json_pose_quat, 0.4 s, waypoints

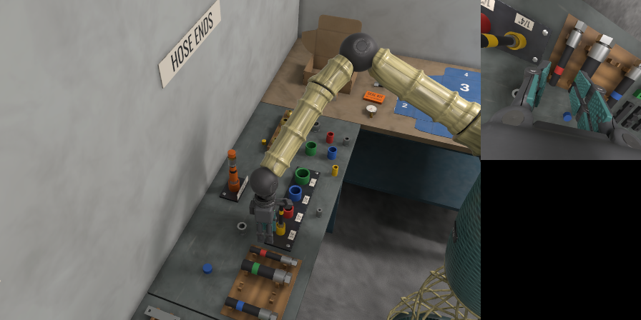R 733 -6 145, -6 9 -99, -2 100 9, 44. Base. Camera 555 838 1388, 20 -66 -72, -97 -25 -4
{"arm": {"position": [0.733, -0.006, 0.145], "rotation": [0.029, 0.012, -0.999, -0.044], "gripper": 0.044}, "base": [0.000, 0.000, 0.000]}

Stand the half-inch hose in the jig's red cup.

{"arm": {"position": [0.736, 0.007, 0.108], "rotation": [0.134, -0.072, -0.988, -0.014]}}
